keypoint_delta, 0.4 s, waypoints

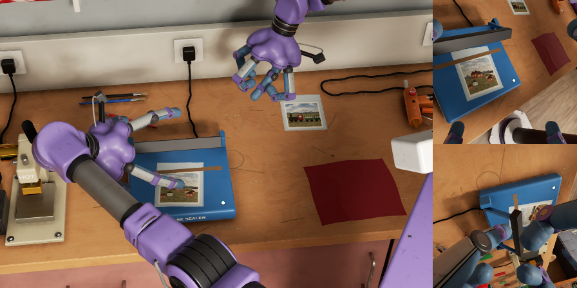R 94 1152 1343, -32 93 -18, -69 -36 -62, 15, tips 0 0 179, 35 0 132, 0 34 132, -34 0 132. L -152 1143 1137, 59 59 54, 53 -80 29, 195, tips 0 110 179, 110 0 179, 0 -110 179, -110 0 179. Camera 2264, 0 70 71, 100 0 0

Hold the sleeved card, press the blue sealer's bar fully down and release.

R503499500505501501498498496t500500500i499500501m500500500r500500500 L498498498501502498498500498m500499500
